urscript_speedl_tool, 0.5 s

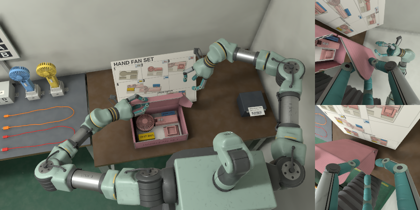R 157 1224 755, -42 91 -7, 91 41 -11, 44, tips 0 -29 146, 26 15 147, -26 15 147. L -54 1217 641, 80 32 51, -11 -75 66, 0, tips 0 10 147, 3 -3 143, -7 -2 146. Base. Camera 2299, 0 89 46, 100 0 0

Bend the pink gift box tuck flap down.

speedl(in_tool([0.002, 0.000, 0.001, 0.00, 0.00, 0.00]), a=5) # right
rq_move(176) # right
set_thumb([0.000, 0.000, 0.000]) # right
set_index([0.000, 0.000, 0.000]) # right
set_middle([0.000, 0.000, 0.000]) # right
speedl(in_tool([0.041, -0.054, 0.023, -0.54, 0.00, 0.94]), a=5) # left
rq_move(210) # left
set_thumb([0.000, 0.000, 0.000]) # left
set_index([0.002, 0.000, 0.000]) # left
set_middle([0.000, 0.000, 0.000]) # left
set_base([0.000, 0.000, 0.000])
